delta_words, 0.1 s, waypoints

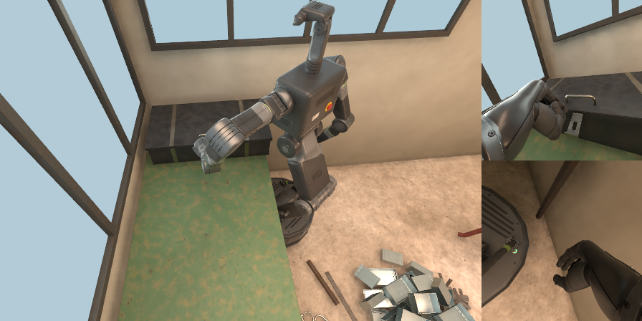R 452 1440 1229, 25 96 -14, -65 27 71, 16, tips 15 31 125, 21 62 126, 4 62 125, -13 62 122, -27 65 110. L -161 926 867, 7 76 65, 61 48 -63, 0, tips 21 -44 80, 17 -47 124, 7 -44 75, -10 -40 66, -22 -39 60. Base. Camera 1933, 0 77 64, 100 0 0

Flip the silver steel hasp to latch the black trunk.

R right 0 tipaway 0 close 1t500499500i500500500m500500500l499500500 L right 1 down 10 away 1 tipaway 0t500500500i500498501m500501501r500500500l500500501 B500500500
